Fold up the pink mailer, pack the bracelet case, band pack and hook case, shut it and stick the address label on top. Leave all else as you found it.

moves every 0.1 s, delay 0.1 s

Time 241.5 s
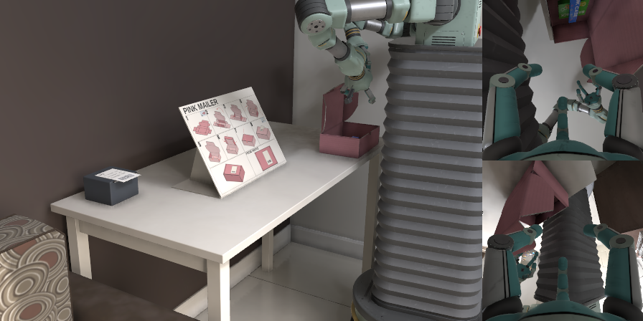C518 R621585820518584450596473490073t500456647i539522647m462522647e679548856 L607593749534557575406526523072t500544646i539478646m462478647e549520661

hold
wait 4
R500498498
hold
hold
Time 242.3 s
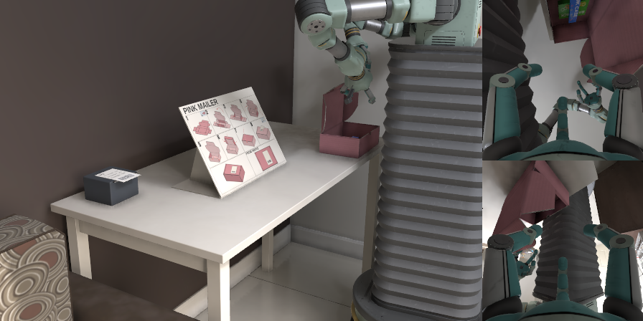C518 R620584820518584448596474491073t500456647i539522647m462522647e679548856 L607593749534557575406526523072t500544646i539478646m462478647e549520661

hold
R497500497 L502497496498504501500
R492501495 L501495492495509502500
R489502494500500499500e485501498 L491492487492518505500
R488503494e484498499 L479490484490525507500
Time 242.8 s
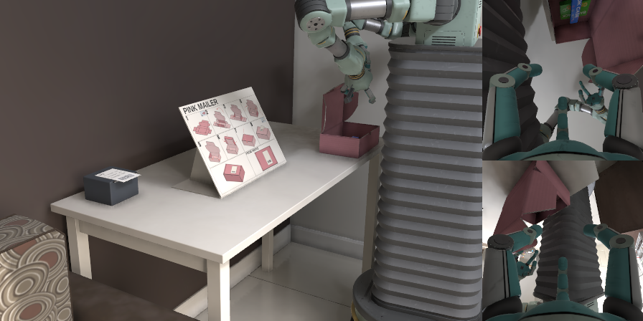C518 R619584820518584448596474491073t500456647i539522647m462522647e677549855 L607593748536558573407526526072t500544646i539478646m462478647e549517662

R488503494500501499500 L467489487488530508500
R487503494 L462490494487532509500
R488502493 L460491505487531508500
R488502494 L461492515488530508500e506478548
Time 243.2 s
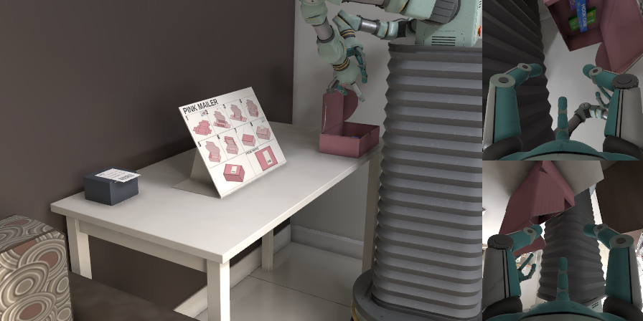C518 R615586818519583448596472491073t500456647i539522647m462522647e673549855 L598590744550570551417523551072t500544646i539478646m462478647e550497669

R488502494 L461493525489527507500e504497548
R488502494500501499500 L461495532489525507500e503512550
R487502493 L461497540490522505500e504523553
R488502493 L464498543491519504500e505534556
